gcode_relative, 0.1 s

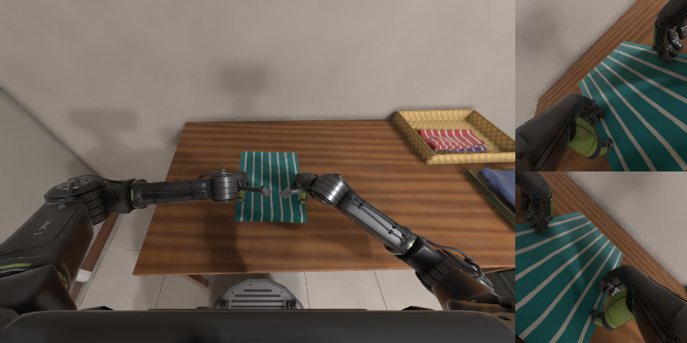R 442 -148 775, 0 0 -100, 99 12 0, 38, tips 14 20 124, 21 73 125, 4 74 125, -13 74 122, -28 76 109. L 450 53 775, 0 0 -100, -99 14 0, 38, tips 15 -19 124, 21 -73 125, 4 -73 125, -13 -74 122, -28 -76 109. Base. Head 0 52. Camera 96 0 1355, 62 0 -79, 0 -100 0

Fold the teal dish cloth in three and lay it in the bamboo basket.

T1 G91 G1 X0.0 Y0.0 Z0.0 A0.0 B0.0 C0.0 S38.6
T1 M100 (thumb) 1.7 -0.3 0.5
T2 G91 G1 X0.0 Y0.0 Z0.0 A0.0 B0.0 C0.0 S39.0
T2 M100 (middle) 0.0 -1.7 0.3
